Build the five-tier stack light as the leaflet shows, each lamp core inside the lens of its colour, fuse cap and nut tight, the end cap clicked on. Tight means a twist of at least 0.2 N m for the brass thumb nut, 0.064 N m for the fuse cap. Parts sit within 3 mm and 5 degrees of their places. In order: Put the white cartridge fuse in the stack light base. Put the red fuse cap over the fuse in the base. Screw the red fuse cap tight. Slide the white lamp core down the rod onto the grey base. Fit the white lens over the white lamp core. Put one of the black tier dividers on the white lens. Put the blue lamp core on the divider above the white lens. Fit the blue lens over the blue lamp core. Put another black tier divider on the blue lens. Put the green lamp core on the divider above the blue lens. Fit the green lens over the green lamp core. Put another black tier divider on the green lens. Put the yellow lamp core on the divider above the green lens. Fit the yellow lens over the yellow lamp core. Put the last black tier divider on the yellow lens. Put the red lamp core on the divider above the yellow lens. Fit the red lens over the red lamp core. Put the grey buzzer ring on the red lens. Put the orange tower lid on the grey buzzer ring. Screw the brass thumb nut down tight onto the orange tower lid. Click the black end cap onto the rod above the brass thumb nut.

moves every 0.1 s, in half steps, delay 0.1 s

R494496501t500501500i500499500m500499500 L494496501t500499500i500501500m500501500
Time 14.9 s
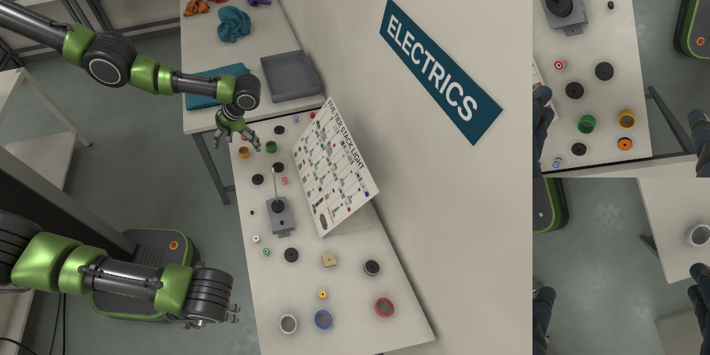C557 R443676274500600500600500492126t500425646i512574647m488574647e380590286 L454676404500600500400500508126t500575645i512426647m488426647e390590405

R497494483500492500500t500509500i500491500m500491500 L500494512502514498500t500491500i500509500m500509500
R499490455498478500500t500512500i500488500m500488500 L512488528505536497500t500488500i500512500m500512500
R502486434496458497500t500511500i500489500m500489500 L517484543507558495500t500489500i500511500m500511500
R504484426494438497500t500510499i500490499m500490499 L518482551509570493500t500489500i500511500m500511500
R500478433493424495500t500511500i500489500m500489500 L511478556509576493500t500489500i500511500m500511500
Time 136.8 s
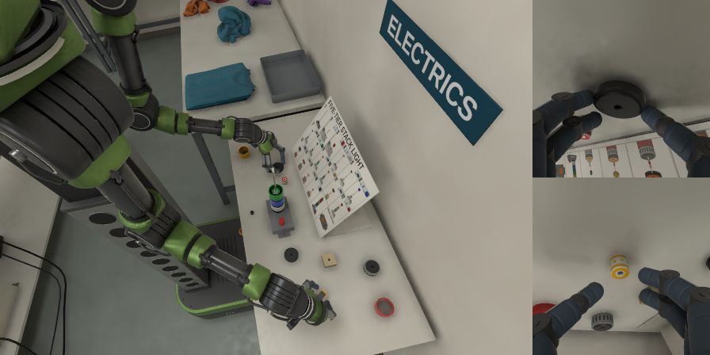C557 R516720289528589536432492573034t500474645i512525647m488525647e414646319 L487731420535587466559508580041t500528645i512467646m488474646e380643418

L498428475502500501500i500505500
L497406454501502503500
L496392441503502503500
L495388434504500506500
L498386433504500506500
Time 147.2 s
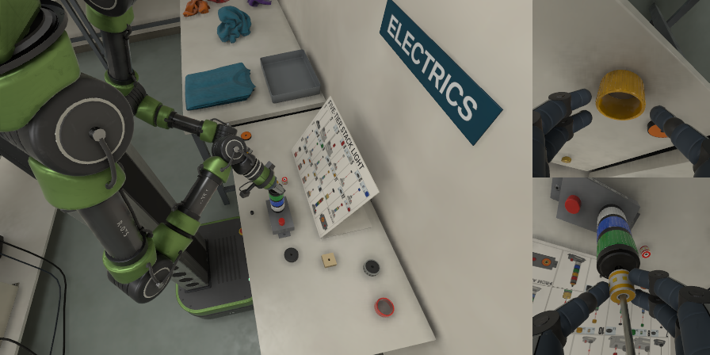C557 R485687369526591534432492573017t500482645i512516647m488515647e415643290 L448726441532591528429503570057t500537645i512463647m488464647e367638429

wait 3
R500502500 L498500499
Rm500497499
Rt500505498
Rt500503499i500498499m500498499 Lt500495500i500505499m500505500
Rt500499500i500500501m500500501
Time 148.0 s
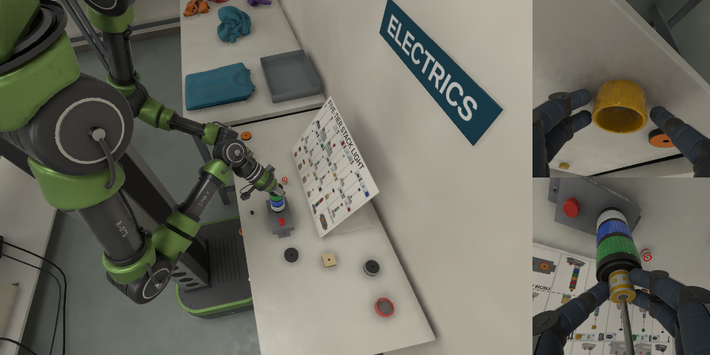C557 R485689369526591534432492573016t500482645i512516646m488515647e415643289 L449730441532591528429503570056t500537645i512463647m488464647e369638428

R500498500t500498500i500502500m500502500 Li500505500m500505500
R498492499t500497500i500503500m500503500 Lt500495500i500505500m500505500
R496486498t500496500i500505500m500504500 Lt500495500i500505500m500505500
R492478494t500492500i500509500m500509500 Li500505500m500505500
R486474487t500485500i500516500m500517500 Lt500499500i500501500m500502500
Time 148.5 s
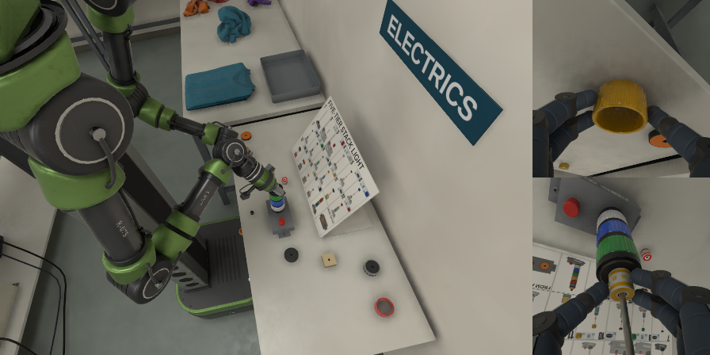C557 R485688369526591534432492573022t500479645i512518646m488518647e415643289 L449730441532591528429503570045t500531645i512469647m488470647e369638428

R478470481i500515500m500516499 Lt500495499i500504499m500504499
R473468477 L500488500500502500500t500491498i500506499m500507498
R473470472t500496500 L501466498t500489497i500507498m500508498
R479480464m500502500 L508436488500506500500i500508498m500508498
R488498453500502500500 L518410471500512500500
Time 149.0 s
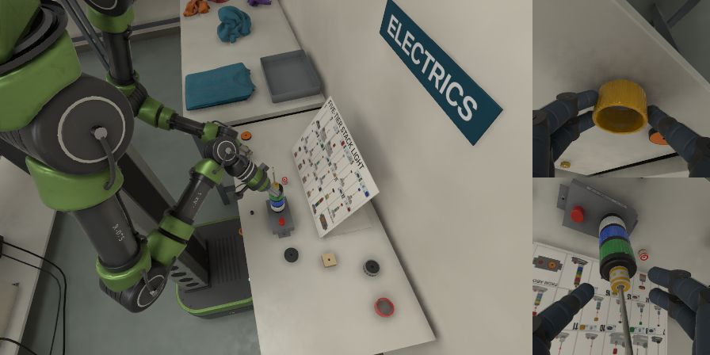C557 R480682364526591534432492573054t500464645i512535647m488535646e412641283 L449726441532591528430503571043t500530645i512470646m488471647e367637429

R500518443503504499500 L527396455500522500500m500509498
R510536434503506497500 L535392448500532500500
R517550429502508496500 L540396446500542500500
R522558429502508496500 L544404447500546500500
R525564430502510496500 L547410451500548500500
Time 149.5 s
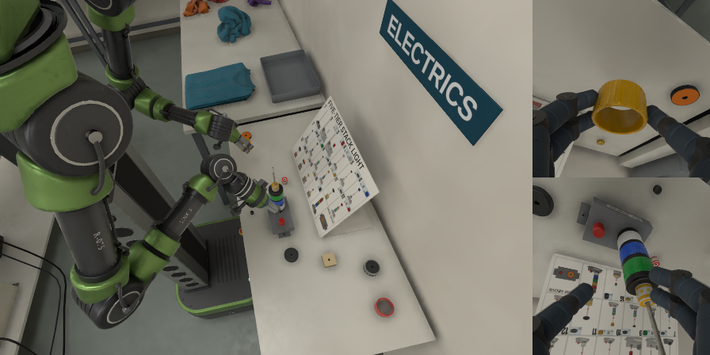C557 R482687351528590534434492575054t500464645i512535647m488536647e400636278 L456704431537591520446503584042t500530645i512470646m488471647e367636438

R526566433503510497500 L548412454500550500500
R528568434503510497500 L550414457500550500500
R527570435502510495500 L551414460500550500500
R526572437502510495500 L555414461500548500500
R523574440502510495500 L557416462500548500500
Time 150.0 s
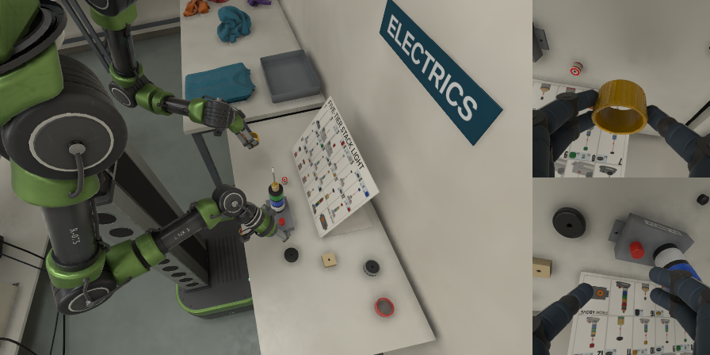C557 R488702337532588534440491579054t500464645i512535647m488536647e387634288 L466685421541591505481503598042t500530645i512470646m488471647e370637439

R521574444502510496500 L557416462500548500500
R519570449501508498500 L558416460500548500500
R516560459499506497500 L554420454500548500500
R512548468 L550424444500548500500
R505534478 L541434431500550500500
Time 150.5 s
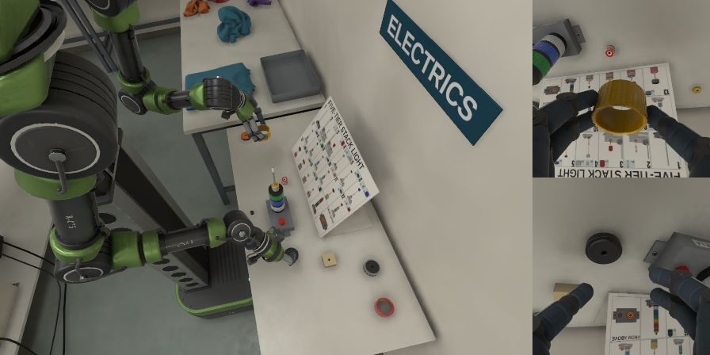C557 R492717326536587533444492583054t500464645i512535647m488536647e385636300 L479667412540591490516503599042t500530645i512470646m488471647e380642433

L527442416500550500500
R500508496 L517454405500550500500
L509464394499548502500
L504474385499544502500
L503482378497538501500
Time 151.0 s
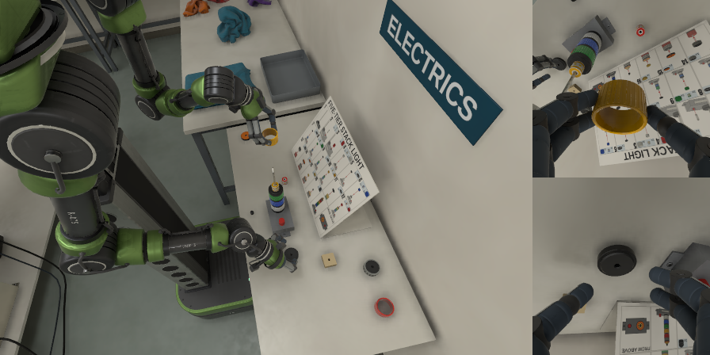C557 R493721324537587533444492583054t500464645i512535647m488536647e386636302 L484657394534592478548503588042t500530645i512470646m488471647e391645430

L504490385498528499500
L508498405
L508502435500508500500
L504502467
hold
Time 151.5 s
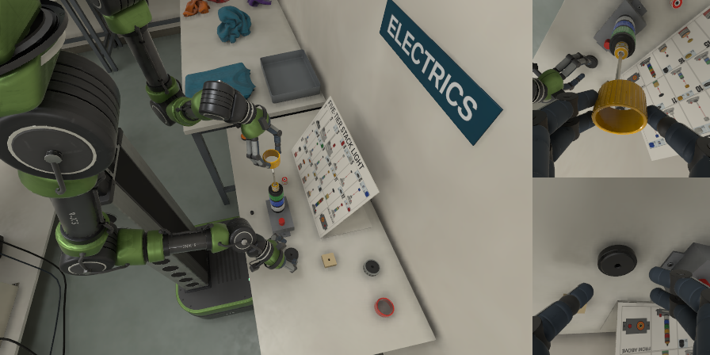C557 R493721324537587533445492583054t500464645i512535647m488536647e386636302 L485655371529592472564503577042t500530645i512470646m488471647e404647424

L498498499497500501500
L499498502
hold
L499502502
L499518502499500497500
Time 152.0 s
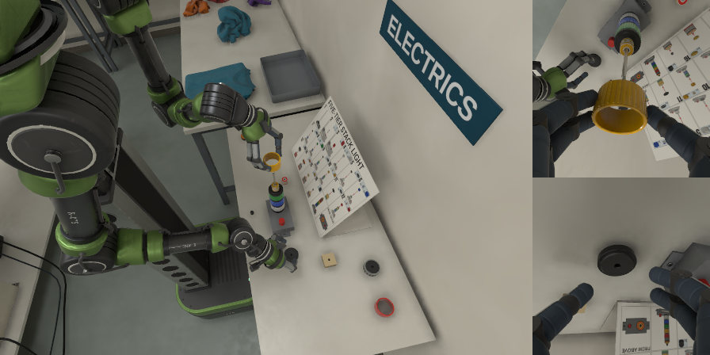C557 R493721324537587533444492583054t500464645i512535647m488536647e386636302 L485655370528592471564504577042t500530645i512470646m488471647e404647424

R500498500500502500500 L497542501497500497500
L497570501497500497500
R501500503 L497592501
R506508505 L497608501
R513516510 L497610501
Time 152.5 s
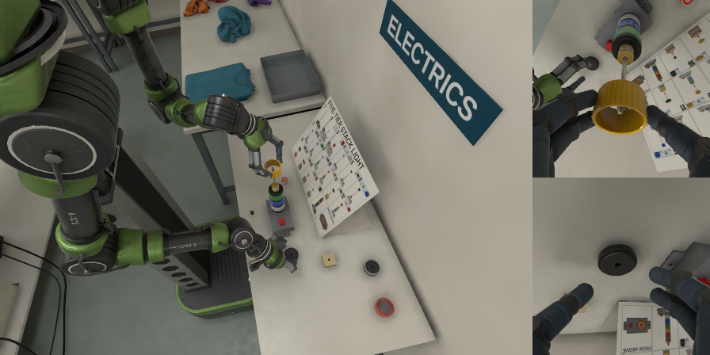C557 R493721324537587532445492583054t500464645i512535647m488536647e386636302 L485665370530591470564504577042t500530645i512470646m488471647e399646428

R516524509 L499596502
R516530509 L499578502
R512534508500498500500 L499556502
R508534506 L497538501
R503532503 L497524501
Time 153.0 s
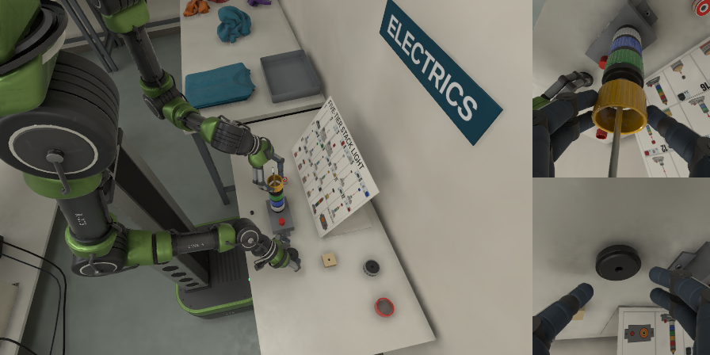C557 R496727326537587533445492583054t500464645i512535647m488536647e392639302 L485686370530591470564504577042t500530645i512470646m488471647e395645432

R502526501 L498516499
R500516500
R500508500
hold
hold
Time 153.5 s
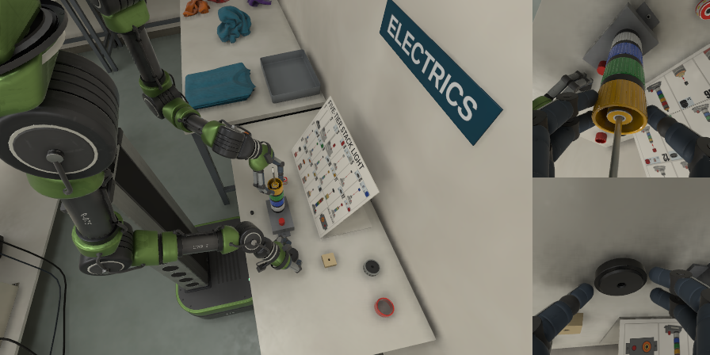C557 R497731326537587533445492583054t500464645i512535647m488536647e393640302 L485689370530591470564504577042t500530645i512470646m488471647e395645432

Rt500504500i500496500m500496500 Lt500493499i500506499m500507499
Rt500505500i500495500m500495500 Lt500498500i500502500m500502500
Rm500495500 Lt500501500i500499500m500499500
Rt500505500i500495500m500495500 Lt500502500i500498500m500498500
Ri500495500m500496500 L500494500t500503500i500496500m500497500
L499488502t500504500i500496500m500496500
